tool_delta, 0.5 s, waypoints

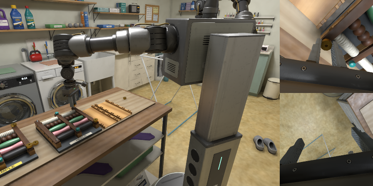R 379 129 1166, 0 100 0, -93 0 -36, 110. L -412 494 952, 0 100 0, -18 0 -98, 23. Base. Camera 582, 0 40 92, 100 -1 0

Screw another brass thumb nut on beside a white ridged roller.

R500500500 L501500504500500500477 B500500500
